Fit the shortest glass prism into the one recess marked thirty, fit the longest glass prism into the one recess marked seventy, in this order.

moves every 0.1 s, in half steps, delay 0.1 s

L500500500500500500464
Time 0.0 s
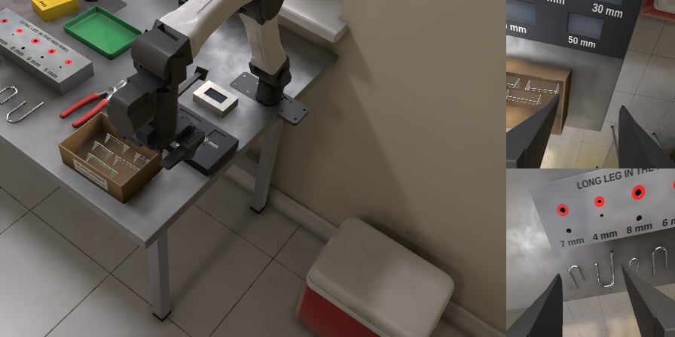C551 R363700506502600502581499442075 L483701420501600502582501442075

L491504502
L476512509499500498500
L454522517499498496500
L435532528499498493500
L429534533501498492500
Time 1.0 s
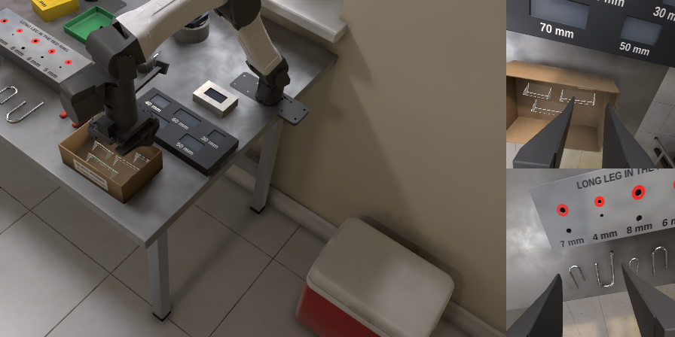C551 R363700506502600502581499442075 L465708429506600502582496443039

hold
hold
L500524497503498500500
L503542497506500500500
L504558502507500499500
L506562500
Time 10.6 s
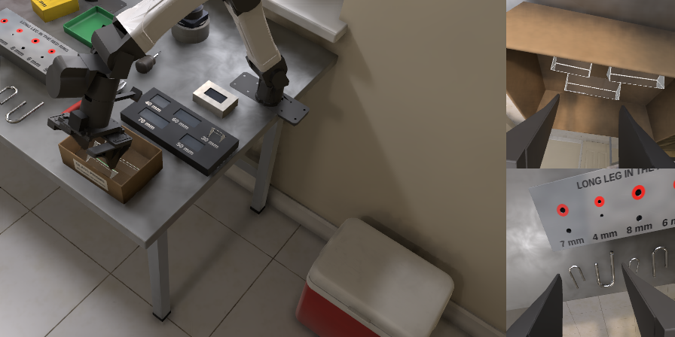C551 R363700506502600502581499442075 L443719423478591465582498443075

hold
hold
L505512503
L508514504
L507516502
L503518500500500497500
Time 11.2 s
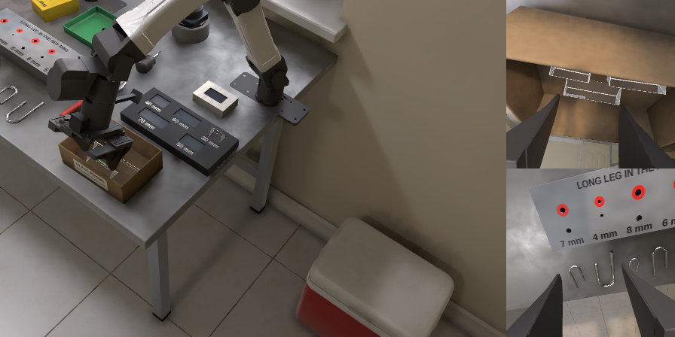C551 R363700506502600502581499442075 L444721423478591466582498443075

L499518498
L502522499
L502524499
L503522500
L503518500
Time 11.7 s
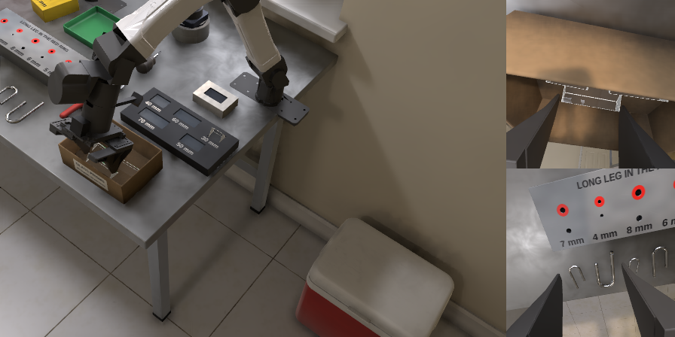C551 R363700506502600502581499442075 L444723423478591466582498443075

hold
L504512499
hold
L504512502500500497491
hold
L503512500
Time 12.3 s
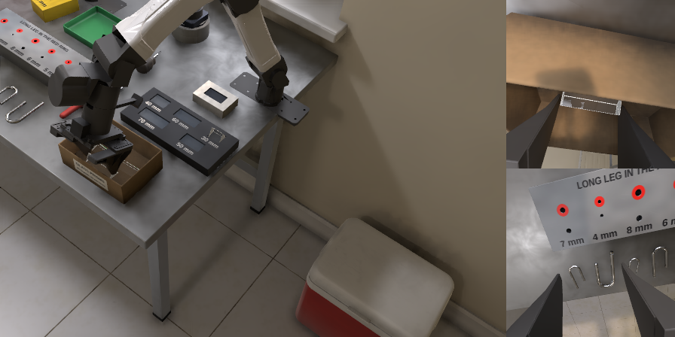C551 R363700506502600502581499442075 L444724423479591466582498443069

L503512500502500499495
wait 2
L499486498500500500500
L495458494498500501500
L494432492
L491416492
L494408500
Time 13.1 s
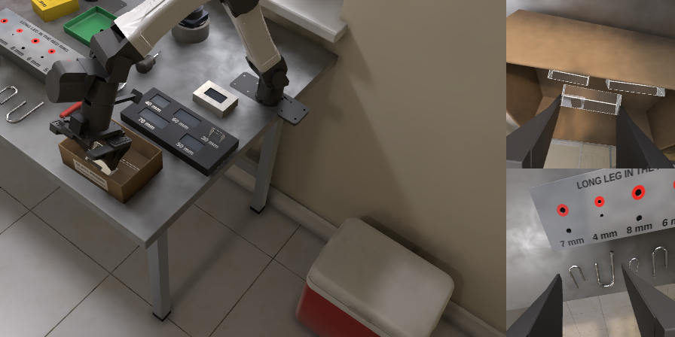C551 R363700506502600502581499442075 L444720422480592467582497443069

L504414515497500503500
L530440545502498496500
L554470577504498489500
L570486593507498486500
L574490595507498484500
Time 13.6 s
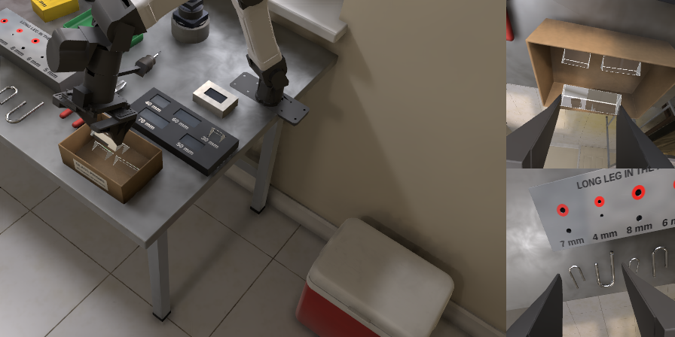C551 R363700506502600502581499442075 L449707430484593468582495443069

L573490590507498484500
L572496589506498485500
L558514572505498491500
L540532550
L523538530
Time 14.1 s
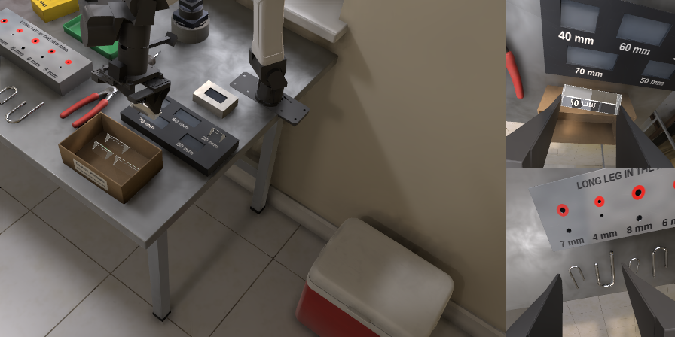C551 R363700506502600502581499442075 L465707451495597474581489443069

L513530518
L504514507
hold
hold
hold
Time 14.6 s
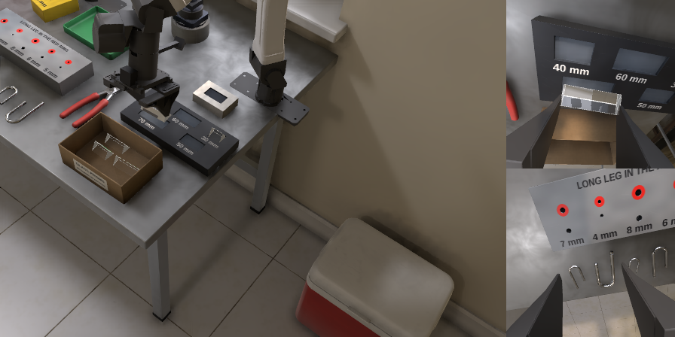C551 R363700506502600502581499442075 L468714456496597475581489443069

L500508500497500500500
L500516500499500498500
L499520498
L497520497499498498500
L500522500
L501520502
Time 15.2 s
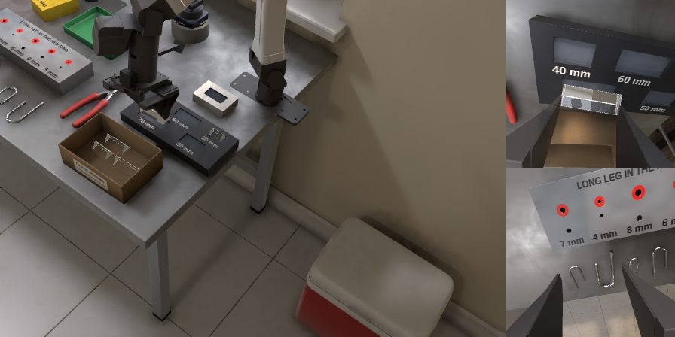C551 R363700506502600502581499442075 L468716455496597475581488443069

L493512504501500502500
L484504506502500506500
L488504505506500510500
L499506498509500514500
L499504496504500515500
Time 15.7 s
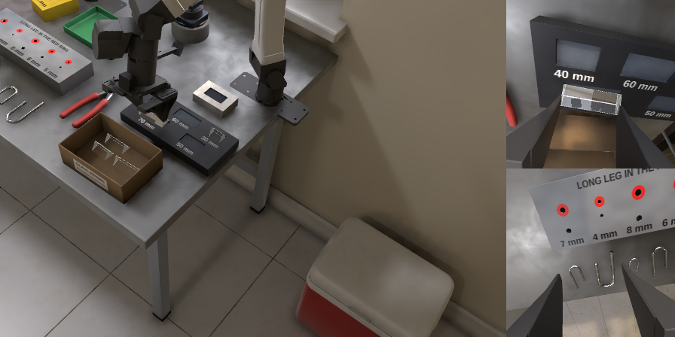C551 R363700506502600502581499442075 L467718456495597476582491443069

L498502491498500510500
L495502491492500509500
L495502494489500509500
L496504495482500515500
L498506494476500518500
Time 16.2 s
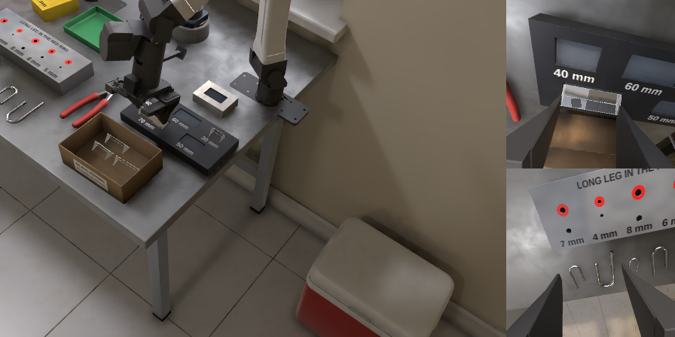C551 R363700506502600502581499442075 L467719455487596476582497443069

L499510496479500515500
L499510496486498509500
hold
L500508497
hold
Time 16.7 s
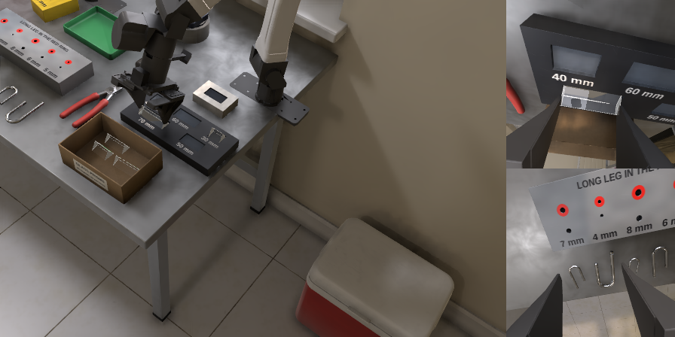C551 R363700506502600502581499442075 L467719455479591465582498443069

hold
L499508496497498500510
hold
L500508497
hold
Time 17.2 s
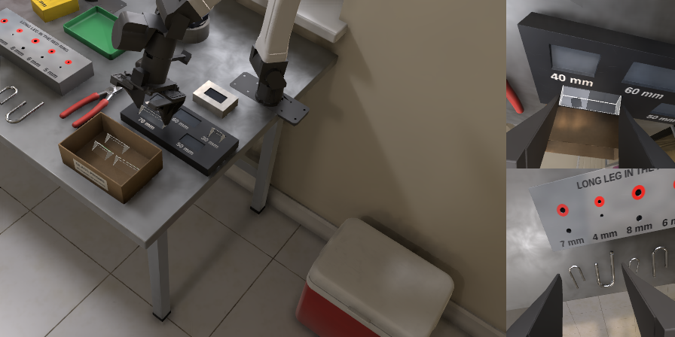C551 R363700506502600502581499442075 L467720455479591465582497443075

hold
hold
L497486497
L497468497
L496448498
L495436497497500505500
